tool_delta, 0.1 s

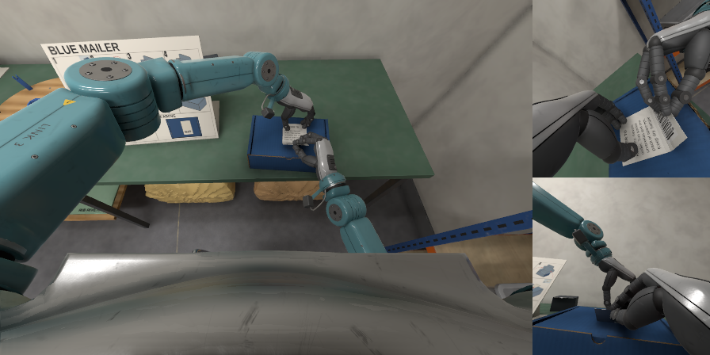R 90 457 340, -59 46 67, 27 -67 70, 0, tips 15 40 124, 21 50 125, 4 54 125. L 93 470 422, 2 100 0, -97 2 -23, 37, tips 15 -21 124, 21 -73 125, 4 -73 125. Base. Head 0 63. Camera 1368, 0 89 45, 100 0 0

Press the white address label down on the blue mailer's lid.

R500500500t502507497i499494498m500497499 L500501506501500500501t499500500i499500500 B500500500 E500500
